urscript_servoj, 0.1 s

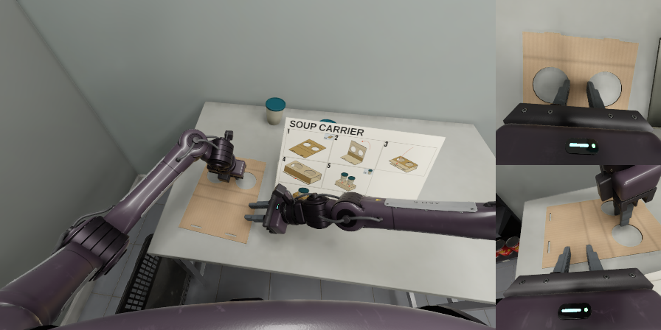R joints 57 54 -105 109 -4 -2 -128, 418 -27 880, 29 76 -57, 93 -36 0, 30. L joints 38 12 -43 72 -62 -60 -96, 571 35 855, 31 -9 -95, -28 -96 0, 33. Torso joints 808. Base. Camera 129 -5 1510, 59 -2 -80, -4 -100 0
servoj([0.9881, 0.9507, -1.8323, 1.8996, -0.0731, -0.0293, -2.2257]) # right
rq_move(186) # right
servoj([0.6585, 0.2165, -0.7556, 1.2564, -1.0751, -1.0485, -1.6732]) # left
rq_move(180) # left
set_torso([0.808])
set_base([0.000, 0.000, 0.0000])

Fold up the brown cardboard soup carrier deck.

servoj([0.6606, 0.2111, -0.7497, 1.2466, -1.0865, -1.0492, -1.6704]) # left
rq_move(183) # left
